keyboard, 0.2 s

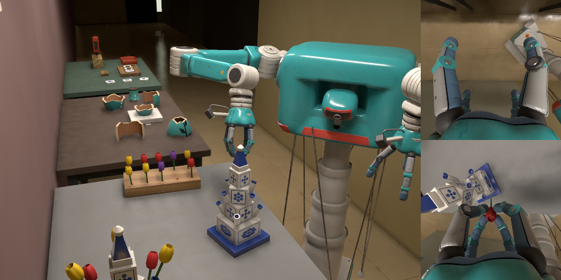R 76 474 993, -7 93 -36, 63 32 71, 17, tips 0 -15 123, 15 0 123, 0 16 123, -15 0 124. L 432 431 763, 0 100 0, -89 0 45, 126, tips 0 73 123, 73 0 123, 0 -73 123, -73 0 123. Base. Camera 679, 0 40 92, 100 0 0

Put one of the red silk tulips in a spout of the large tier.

R> d13 r1 s13 k1 x14
